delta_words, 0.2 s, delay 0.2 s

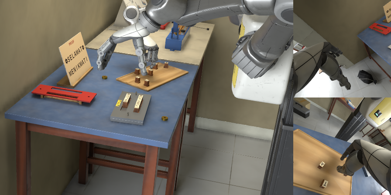R 72 738 2083, -1 100 -1, 76 0 -65, 12, tips 15 31 134, 16 71 135, 7 47 80, -11 44 71. L -23 481 1317, 0 100 0, 98 0 -21, 104, tips 9 10 133, 25 -112 135, 6 -113 135, -11 -113 131. Base. Camera 815, 3 40 92, 100 -9 0

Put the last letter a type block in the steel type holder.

R right 13 down 5 away 53 cw 5 tipright 1 open 1t500500500i500500500m500500500r500500500 L right 0 tipaway 0 B500500500
